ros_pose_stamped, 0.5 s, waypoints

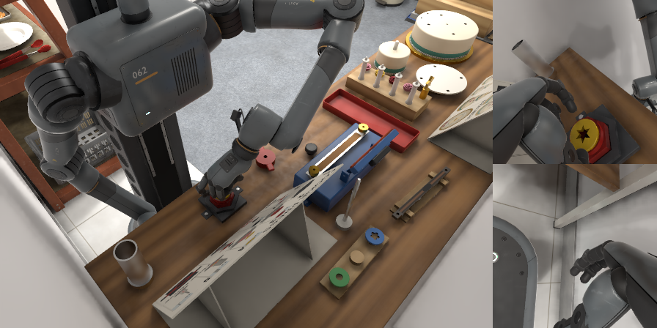R 95 -216 371, -47 5 -88, 69 -61 -40, 66, tips 16 5 124, 27 88 125, 6 88 125, -13 40 67. L 320 -29 862, -5 0 -100, 12 99 -1, 33, tips 17 -12 110, 27 -80 112, 6 -43 74, -13 -40 66. Base. Camera 764 -356 1621, -47 44 -77, 70 71 -2
right_pose: {position: {x: 0.0953, y: -0.2162, z: 0.3709}, orientation: {x: -0.873, y: -0.424, z: 0.205, w: 0.127}}
right_gripper: {position: 0.0665}
right_thumb: {thumb_x: 0.0163, thumb_y: 0.0052, thumb_z: 0.1235}
right_index: {index_x: 0.0273, index_y: 0.0880, index_z: 0.1246}
right_middle: {middle_x: 0.0056, middle_y: 0.0883, middle_z: 0.1246}
right_ring: {ring_x: -0.0131, ring_y: 0.0404, ring_z: 0.0665}
left_pose: {position: {x: 0.3204, y: -0.0289, z: 0.8618}, orientation: {x: -0.058, y: -0.998, z: 0.003, w: 0.024}}
left_gripper: {position: 0.0330}
left_thumb: {thumb_x: 0.0168, thumb_y: -0.0121, thumb_z: 0.1100}
left_index: {index_x: 0.0269, index_y: -0.0798, index_z: 0.1118}
left_middle: {middle_x: 0.0056, middle_y: -0.0433, middle_z: 0.0744}
left_ring: {ring_x: -0.0131, ring_y: -0.0403, ring_z: 0.0662}
base: {forward: 0.0000, left: 0.0000, turn_left: 0.000}

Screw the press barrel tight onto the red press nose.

right_pose: {position: {x: 0.0952, y: -0.2162, z: 0.3711}, orientation: {x: -0.873, y: -0.424, z: 0.205, w: 0.127}}
right_gripper: {position: 0.0666}
right_thumb: {thumb_x: 0.0163, thumb_y: 0.0053, thumb_z: 0.1235}
right_index: {index_x: 0.0278, index_y: 0.0881, index_z: 0.1246}
right_middle: {middle_x: 0.0056, middle_y: 0.0884, middle_z: 0.1246}
right_ring: {ring_x: -0.0132, ring_y: 0.0404, ring_z: 0.0666}
left_pose: {position: {x: 0.3205, y: -0.0293, z: 0.8737}, orientation: {x: -0.058, y: -0.998, z: 0.003, w: 0.024}}
left_gripper: {position: 0.0328}
left_thumb: {thumb_x: 0.0170, thumb_y: -0.0121, thumb_z: 0.1105}
left_index: {index_x: 0.0265, index_y: -0.0801, index_z: 0.1122}
left_middle: {middle_x: 0.0056, middle_y: -0.0433, middle_z: 0.0745}
left_ring: {ring_x: -0.0132, ring_y: -0.0405, ring_z: 0.0667}
